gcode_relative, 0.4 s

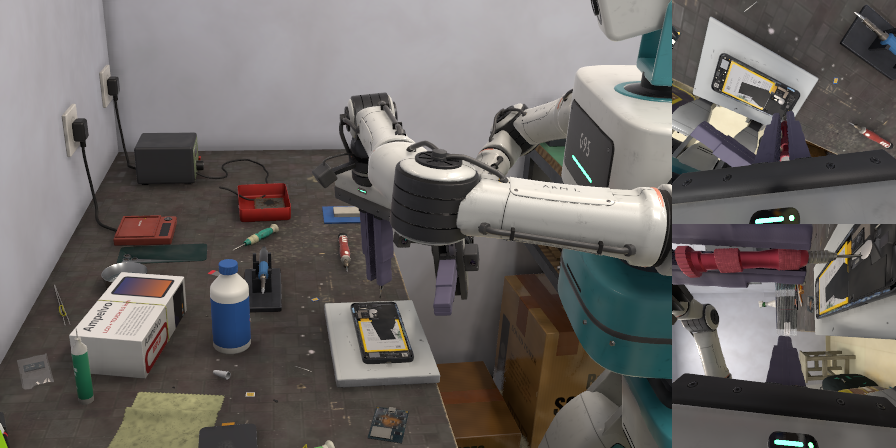R 313 -11 86, 16 99 -5, -17 -3 -99, 0. L 404 -108 85, -8 -8 -99, 69 -72 0, 11. Base. Camera 432 973 646, 3 -91 -41, -100 -4 1

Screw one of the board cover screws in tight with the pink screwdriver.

T1 G91 G1 X0.0 Y0.0 Z0.0 A0.0 B0.0 C0.0 S0.5
T2 G91 G1 X28.7 Y15.3 Z-4.3 A0.1 B-0.1 C38.8 S0.0
